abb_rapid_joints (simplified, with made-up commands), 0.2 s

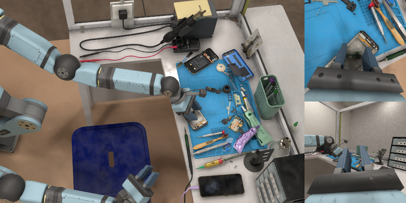R joints 51 -4 -1 42 -57 61 -120, 859 -98 135, 40 76 52, 78 -58 24, 24. L joints 68 -11 28 31 -20 -53 166, 957 222 30, 68 -9 -73, -13 -99 0, 39. Torso joints 118. Camera 921 -563 1518, -8 47 -88, 97 26 5
T_ROB_R: MoveAbsJ [51.4,-3.8,-1.5,42.4,-57.5,61.1,-120.3], v10, fine, tool0;
T_ROB_R: g_MoveTo 24.4;
T_ROB_L: MoveAbsJ [67.6,-10.6,27.6,30.6,-19.5,-52.6,165.6], v10, fine, tool0;
T_ROB_L: g_MoveTo 39.3;
Set_torso [118.1];

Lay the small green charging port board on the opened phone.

T_ROB_R: MoveAbsJ [51.4,-3.9,-1.5,42.3,-57.5,61.1,-120.4], v10, fine, tool0;
T_ROB_L: MoveAbsJ [67.6,-10.5,27.7,30.4,-19.4,-52.4,165.5], v10, fine, tool0;
T_ROB_L: g_MoveTo 41.1;
